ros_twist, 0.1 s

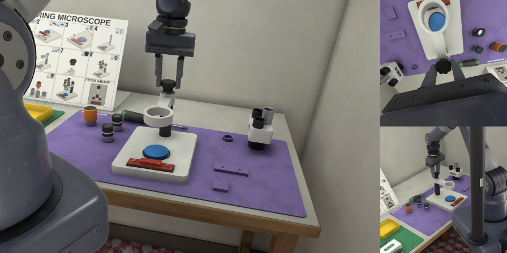R 530 88 949, 0 0 -100, -50 87 0, 37. Base. Camera -58 -331 1177, 78 46 -43, 54 -84 9

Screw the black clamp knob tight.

twist: {linear: {x: 0.000, y: 0.000, z: 0.000}, angular: {x: 0.00, y: 0.01, z: -0.09}}
gripper: {position: 0.027}
cmd_vel: {linear: {x: 0.000, y: 0.000}, angular: {z: 0.00}}
